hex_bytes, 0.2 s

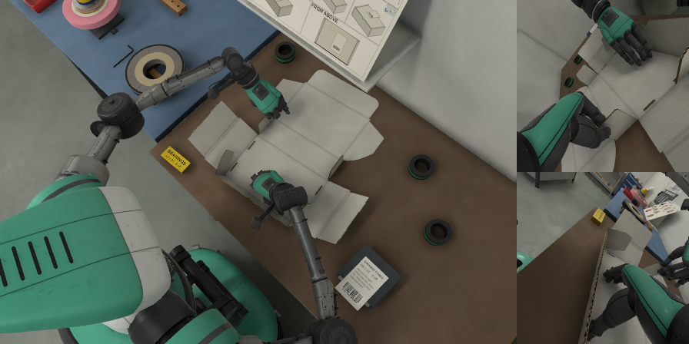R -98 1163 382, 2 100 0, -65 2 76, 96, tips 15 -12 123, 21 106 124, 7 99 127, -13 107 122, -28 104 102. L -87 1114 627, 10 99 9, -69 0 73, 0, tips 15 -36 124, 18 -49 125, 5 -48 125, -12 -46 121, -27 -88 110. Base. Camera 1183, -10 92 37, 99 11 0

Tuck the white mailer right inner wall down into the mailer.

89A83980C7F58088820008008008008008008007F081F7EF800800800800800800800800800800800800FFF800800800800800800800800800800800800800800800800800800
